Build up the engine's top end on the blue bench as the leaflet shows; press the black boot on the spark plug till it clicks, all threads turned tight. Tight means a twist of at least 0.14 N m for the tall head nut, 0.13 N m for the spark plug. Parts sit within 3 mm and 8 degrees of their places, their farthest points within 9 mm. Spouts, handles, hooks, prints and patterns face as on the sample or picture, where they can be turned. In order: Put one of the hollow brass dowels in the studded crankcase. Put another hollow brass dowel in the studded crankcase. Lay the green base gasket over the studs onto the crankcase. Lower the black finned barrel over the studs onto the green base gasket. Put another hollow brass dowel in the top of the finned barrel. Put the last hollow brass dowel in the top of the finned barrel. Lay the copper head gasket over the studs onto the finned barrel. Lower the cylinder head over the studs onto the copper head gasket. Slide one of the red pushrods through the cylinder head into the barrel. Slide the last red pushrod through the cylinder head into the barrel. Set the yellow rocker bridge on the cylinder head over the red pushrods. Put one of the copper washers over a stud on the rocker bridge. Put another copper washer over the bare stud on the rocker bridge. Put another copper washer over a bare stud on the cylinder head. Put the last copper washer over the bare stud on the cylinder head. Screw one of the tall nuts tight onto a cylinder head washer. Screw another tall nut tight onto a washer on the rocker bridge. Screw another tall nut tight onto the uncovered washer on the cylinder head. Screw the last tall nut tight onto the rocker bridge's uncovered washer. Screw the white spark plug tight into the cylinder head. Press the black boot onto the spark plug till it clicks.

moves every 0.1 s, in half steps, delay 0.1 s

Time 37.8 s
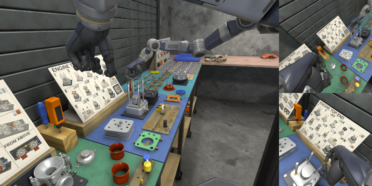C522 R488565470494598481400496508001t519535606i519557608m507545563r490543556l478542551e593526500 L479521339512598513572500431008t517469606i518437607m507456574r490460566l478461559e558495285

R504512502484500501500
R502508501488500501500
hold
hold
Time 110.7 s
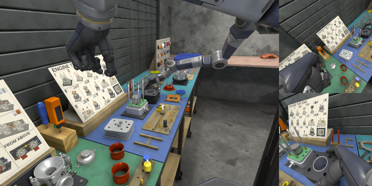C522 R517593498476571433406500533096t514490623i521604625m502603626r487603621l472605601e626544499 L479521339512598513572500431008t517469606i518437607m507456574r490460566l478461559e558495285

R504486502492504503500t502535501i498472504m503479499
R504486502489504504500
R504486502489504504500
R504488500492504503500t502534501i497471504
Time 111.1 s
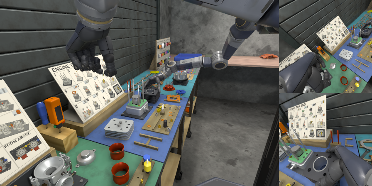C522 R517591499474566430406500535096t514489623i521604625m502604626r487603621l472605601e626545498 L479521339512598513572500431008t517469606i518437607m507456574r490460566l478461559e558495285

R504488500493504501500
R504488502495502502500
hold
hold
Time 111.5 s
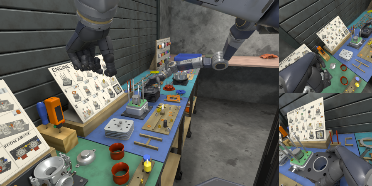C522 R517590498471562427407501538096t514489623i521604625m502603626r487603621l472605601e627546497 L479521339512598513572500431008t517469606i518437607m507456574r490460566l478461559e558495285

hold
R504506500e495496502
R504516500e492500498
R503518499t501533501r502487502e489502495
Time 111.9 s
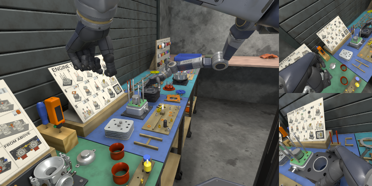C522 R517591499471562427407501538096t514489623i521604625m502603625r487603621l472605601e627545497 L479521339512598513572500431008t517469606i518437607m507456574r490460566l478461559e558495285

R502514501e490502497
R504510502e492500498
R504504502e494500499
Re496498500
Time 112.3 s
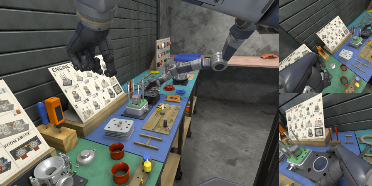C522 R517596499471562427407501537096t514488623i520604625m502603625r487603621l472605601e625546496 L479521339512598513572500431008t517469606i518437607m507456574r490460566l478461559e558495285

Rt499533502i498470504m503478500
hold
hold
R504494502500500500500
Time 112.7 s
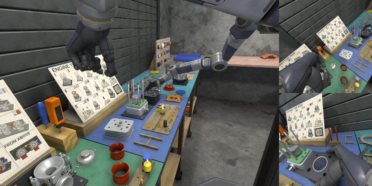C522 R517596499471562427407500538096t514488623i521603625m503602626r487602622l472605601e625546495 L479521339512598513572500431008t517469606i518437607m507456574r490460566l478461559e558495285

hold
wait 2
R503500499t499530504i498476504m502483500r501490502
Rt499512502i499490502m501493500r501496501
Rt499500500i500501500m500501500r500501500
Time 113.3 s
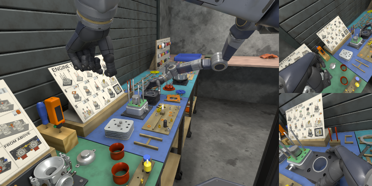C522 R517596499471562427407501538096t515486622i521603625m503602626r487602622l472605601e625546495 L479521339512598513572500431008t517469606i518437607m507456574r490460566l478461559e558495285

Rt499499500i500502500m500502500r500502500l500502499
Rt499497499i500502499m500502500r500503500l500504498
Rt500498499i500503499m500503499r500504500l500505497
Rt500494496i500510494m501510494r500510496l500510492
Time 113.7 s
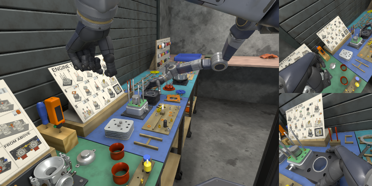C522 R517596499471562427407501538096t514483621i521605624m503604626r487604622l472607600e624546495 L479521339512598513572500431008t517469606i518437607m507456574r490460566l478461559e558495285

Rt501494496i500507496m501509496l500505496
Rm501506497
Rt501500500l500498502
Rt500502501l500497503
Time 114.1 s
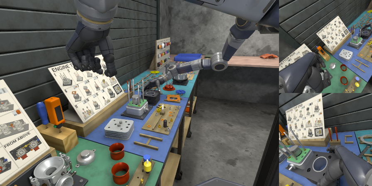C522 R517596499471562427407501538096t515477618i521613620m504613621r487614618l472615595e624546495 L479521339512598513572500431008t517469606i518437607m507456574r490460566l478461559e558495285

Rt500503501
Rt500502500
hold
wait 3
R500500496499500502500
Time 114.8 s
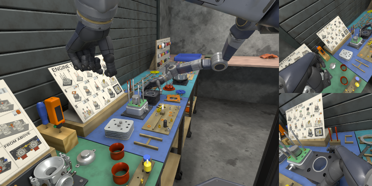C522 R517596499471562427407501538096t515480618i521613620m504613621r487614618l472612597e625546495 L479521339512598513572500431008t517469606i518437607m507456574r490460566l478461559e558495285

R498504490496502503500
R498506490495502502500
R498504490495502502500
R497502492496502503500
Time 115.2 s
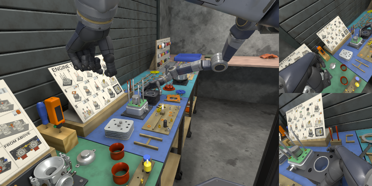C522 R516597497469560426408500538096t515480618i521613620m504613621r487614618l472612597e624547494 L479521339512598513572500431008t517469606i518437607m507456574r490460566l478461559e558495285

R499502493496502503500r501500499
R501502494
hold
hold
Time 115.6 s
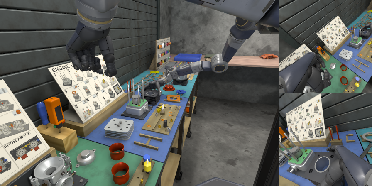C522 R516597496467558425408500540096t515480618i521613620m504613621r488615617l472612597e624548493 L479521339512598513572500431008t517469606i518437607m507456574r490460566l478461559e558495285

R502500492t500501501i500498501m500498501r500501500l500500499
R503502490497500501500t500504503i500496503m500495503
Ri500496503
R503500495t500502501i500494503m500495503l500501500
Rt500500499i500492503m500495501
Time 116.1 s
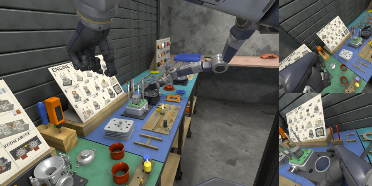C522 R516598495467557425408500540096t516481620i521611622m504610624r488616616l472612596e624549492 L479521339512598513572500431008t517469606i518437607m507456574r490460566l478461559e558495285

Ri500497501m500495501
Rm500495500
Rt499500500m500494501
Rm500494500
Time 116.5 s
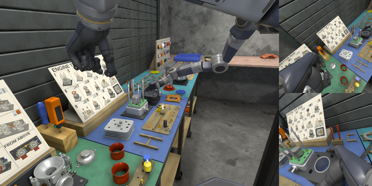C522 R515598494467557425408500540096t516481619i522607624m504604625r488616617l472613596e624549492 L479521339512598513572500431008t517469606i518437607m507456574r490460566l478461559e558495285

Ri499501500m500495500
Rt499508503i499496501m500498500r500498501
Rt500526506i499487504m500494501r500496501
Rt500542505i499478505m500489501r500494502l500499501
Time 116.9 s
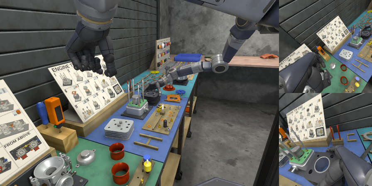C522 R515598494467557424408500540096t516482620i521606624m504601625r488615617l472613596e624549492 L479521339512598513572500431008t517469606i518437607m507456574r490460566l478461559e558495285

Rt500544503i499477504m500485500r500494502l500498502
Rt500542502i499473505m500482500r500497501
Rr500498501l500497502
Rm501481499
Rt498540501l501497502
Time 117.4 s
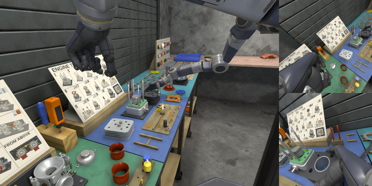C522 R516598494467557425408499540096t517489622i522605624m503602625r487611618l472611598e624549492 L479521339512598513572500431008t517469606i518437607m507456574r490460566l478461559e558495285

hold
hold
R502492501
R502482501t495539501i497472505m501478500r502497501l501497502
R500474500
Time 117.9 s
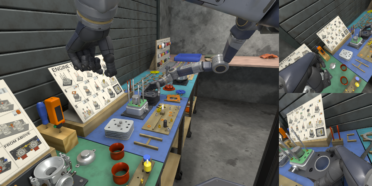C522 R516597494467557425408500540096t518490623i522606624m503604625r486611618l471611598e624549492 L479521339512598513572500431008t517469606i518437607m507456574r490460566l478461559e558495285

R502468501
R504474502
hold
R504486502
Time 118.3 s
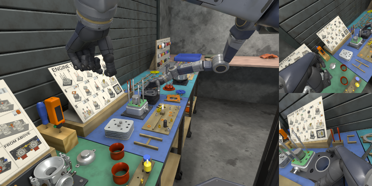C522 R516594494467557424408500540096t515489623i521606624m502604625r487611618l471611598e626549493 L479521339512598513572500431008t517469606i518437607m507456574r490460566l478461559e558495285

R503486504
Rt498539501m503477500r501498501l502497502
hold
hold
R502480501
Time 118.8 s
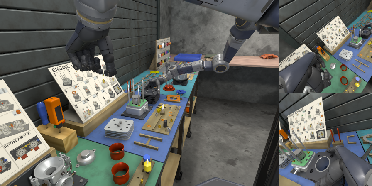C522 R516593495467557424408500540096t515489623i521606624m502604625r487611618l472611597e626549493 L479521339512598513572500431008t517469606i518437607m507456574r490460566l478461559e558495285

R502468501496500500500
R504464502493502501500
R504470500t498538501i497472504r501497501e504492511
R504480500e501492512
